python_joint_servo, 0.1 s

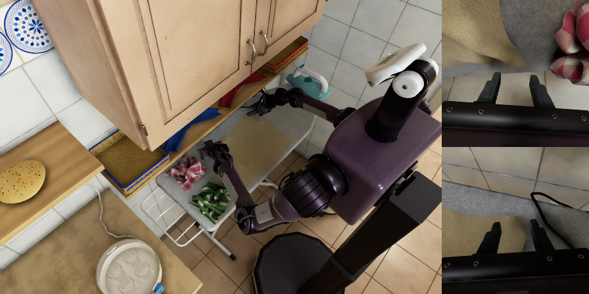R joints 30 10 -5 47 -30 -30 3, 697 -196 931, 60 30 -74, 46 -89 1, 46. L joints 18 13 -26 69 -7 -39 25, 649 139 933, 66 -12 -74, 18 98 1, 46. Torso joints 945. Base. Camera -73 606 2140, 46 -36 -81, -63 -78 -2
right.servo_j([0.515, 0.170, -0.092, 0.821, -0.531, -0.531, 0.051])
right.gripper.move(0.046)
left.servo_j([0.309, 0.219, -0.457, 1.209, -0.129, -0.679, 0.444])
left.gripper.move(0.046)
torso.move(0.945)
base.move(0.000, 0.000, 0.000)

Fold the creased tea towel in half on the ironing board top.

right.servo_j([0.565, 0.203, -0.084, 0.750, -0.649, -0.505, 0.012])
left.servo_j([0.310, 0.248, -0.408, 1.218, -0.279, -0.650, 0.435])
